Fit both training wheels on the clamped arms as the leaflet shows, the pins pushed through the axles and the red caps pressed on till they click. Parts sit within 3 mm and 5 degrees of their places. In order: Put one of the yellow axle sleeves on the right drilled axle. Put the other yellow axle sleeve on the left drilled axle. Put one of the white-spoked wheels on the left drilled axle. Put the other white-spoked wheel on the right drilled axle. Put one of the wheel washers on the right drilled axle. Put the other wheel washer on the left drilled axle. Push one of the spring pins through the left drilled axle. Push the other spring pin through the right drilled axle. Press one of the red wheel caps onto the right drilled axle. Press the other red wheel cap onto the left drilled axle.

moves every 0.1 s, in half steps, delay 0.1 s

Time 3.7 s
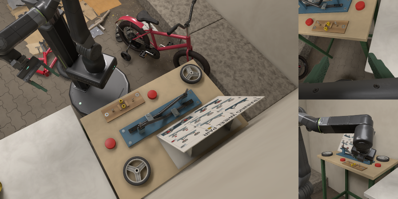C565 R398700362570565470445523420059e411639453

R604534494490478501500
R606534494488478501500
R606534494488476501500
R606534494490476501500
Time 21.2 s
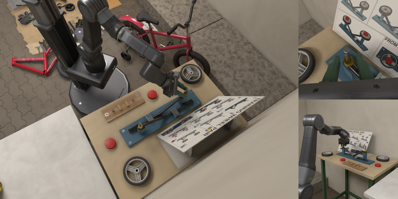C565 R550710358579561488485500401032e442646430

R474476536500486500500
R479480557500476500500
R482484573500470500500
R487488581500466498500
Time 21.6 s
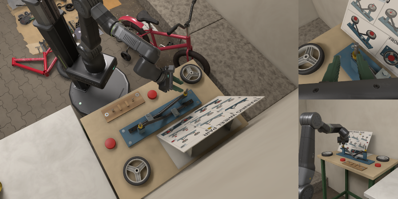C565 R545705366580560498497500400032e436643434

R501498590500470498500
R517512595502478498500
R539528586502494496500
R556540569502510496500
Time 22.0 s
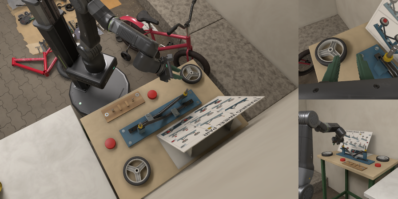C565 R547706386580559513516500401032e435642439

R569548554500522496500
R573550546500528496500
R572550538500530496500
R566546532500528496500
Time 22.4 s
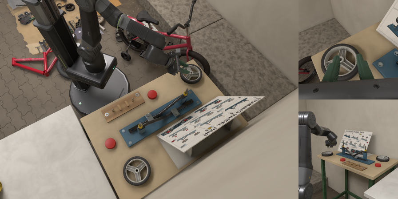C565 R562717397582557500499500400032e443644442

R550536525500522496500
R531520516500514496500
R515508509500508498500
R504504504
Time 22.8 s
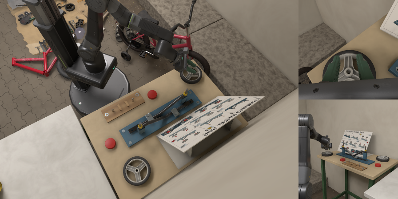C565 R572724401583555488485500401032e450646444

hold
hold
hold
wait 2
R498496498
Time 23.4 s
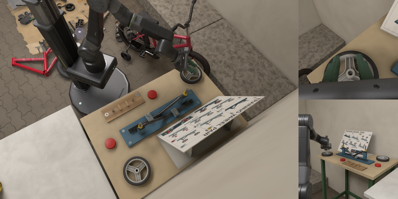C565 R572724402583555487485500401032e450646444

hold
hold
hold
R508512500
R516528497
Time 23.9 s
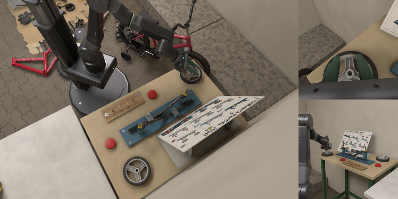C565 R573725401583555487485500401032e451647444

R522540497498500498500
R518540497
R510532499
R502520500
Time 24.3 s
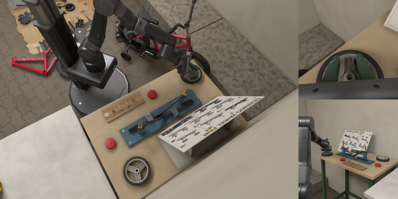C565 R577733401583554487485500401032e458650442

R498508500
hold
R498500500
R498500502500500500468
hold
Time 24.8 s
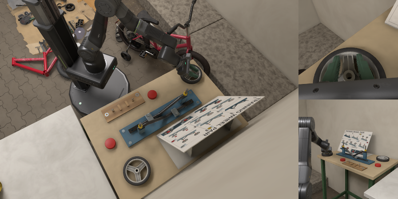C565 R577735401583554487485500401032e459650442

hold
R498498500
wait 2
R498482500
R498466498
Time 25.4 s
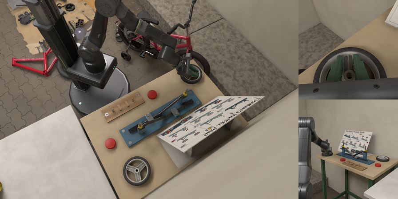C565 R577735401583554487485500401021e458650442

R493444490
R489428481500502500500
R484416465500504500500
R481416451500506500500
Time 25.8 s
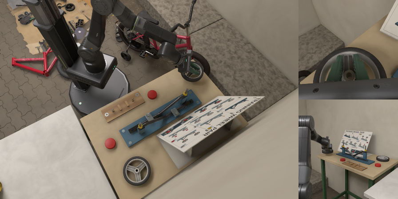C565 R576722398583554486484500401021e452647443

R477416441500506500500
R477416441500506498500
R474420437500506498500
R472428431500508500500
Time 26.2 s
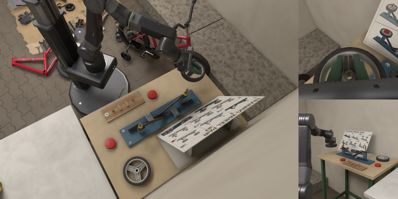C565 R571704385582554483479500402021e446645441

R468444422500510500500
R465460414498510500500
R465478412498510500500
R467494418500508500500
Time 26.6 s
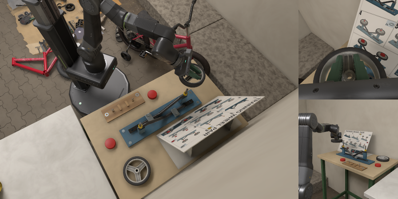C565 R564694368581554477473500404021e444645436

R474502437500506500500
R482500459500506500500
R491498480
R496498492
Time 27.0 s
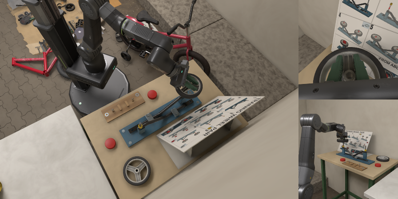C565 R560694355580554474469500405021e445646433

hold
hold
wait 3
R498498504
hold
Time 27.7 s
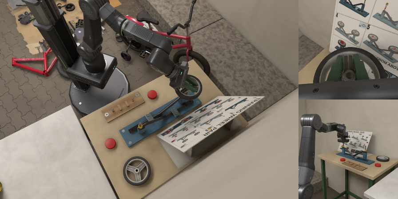C565 R560694355580554473468500405021e445646433

hold
hold
R500506500
R500514500
R500518500
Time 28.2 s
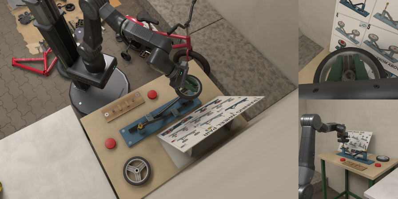C565 R560695355580554473468500405021e445646432

R498518502
R498530502
R500540502
R498536502498500498500
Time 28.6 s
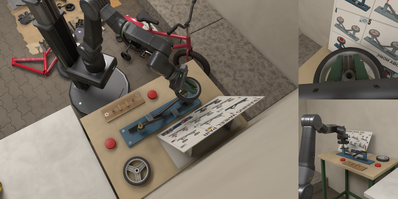C565 R560701355580554473468500405021e446647432

R498526502
hold
R498502502
hold
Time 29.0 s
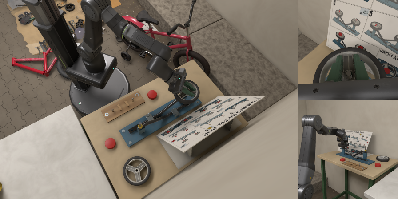C565 R560706355580554473468499405021e447647431

hold
R500500500500500500512
hold
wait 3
R498498502
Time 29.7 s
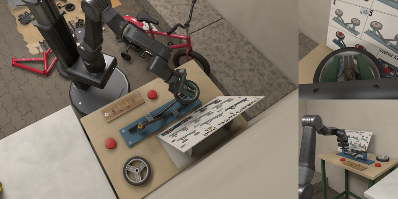C565 R560706355580554473468499405033e447647431

hold
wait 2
R498484502
R498468500
R494452496
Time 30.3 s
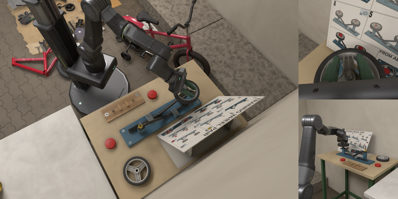C565 R560703355580554473468499405033e446647432

R487448489
R464456464
R442470439
R432484426
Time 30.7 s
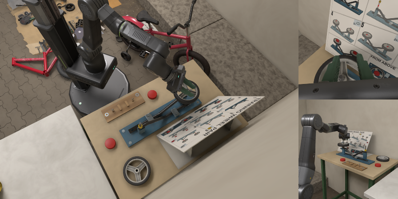C565 R553694347580554473468499405033e443646430

R429490422
R427494422500500498500
R427496422
R427502422
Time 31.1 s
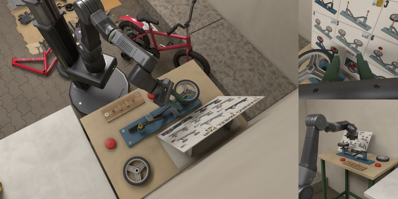C565 R538693330581553473469500405033e439647423

R428506424
R428514424
R430518424
R432526426
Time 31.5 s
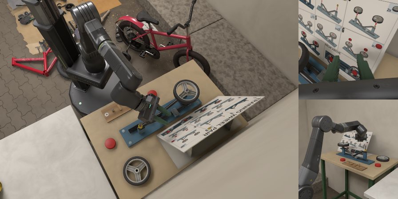C565 R522696313581553473469500405033e437650413

R432532428500500498500
R432536430
R434540430
R436546432
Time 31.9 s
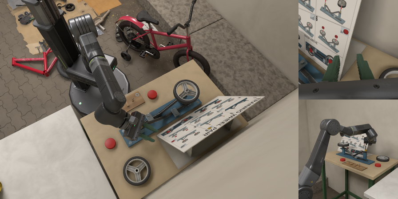C565 R508704297581552474469500405033e434655401

R438550431498502498500
R438550433
R438550435
R440548437
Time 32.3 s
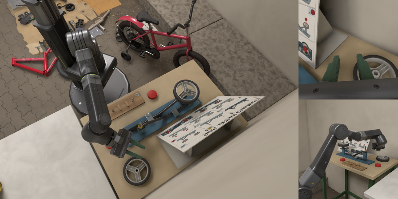C565 R495716282581551473468500405033e431663388

R445544441
R457532456
R472520474
R485508487
